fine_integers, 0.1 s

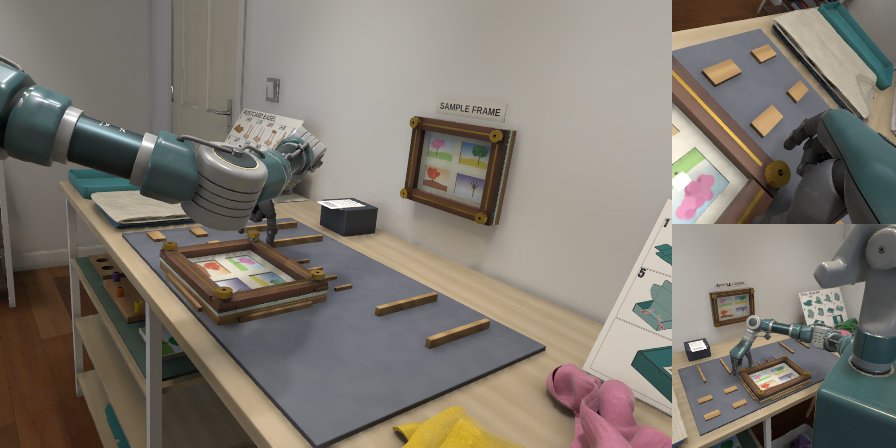R 601 -233 864, 0 0 -100, 18 98 0, 52, tips 17 0 123, 15 90 126, 6 44 74, -10 40 66, -22 39 60. Base. Camera -230 -837 1188, 86 43 -27, 47 -88 10
60141,-23284,86367,-2793,-31288,-63,5230,1703,-46,12318,1497,8992,12561,645,4377,7406,-1007,4039,6621,-2166,3866,5959,0,0,0

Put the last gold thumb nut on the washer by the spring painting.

59853,-23395,87289,-2784,-31312,-172,5027,1503,255,12418,1480,8927,12478,646,4379,7417,-1008,4037,6630,-2142,3870,5969,-4,11,7
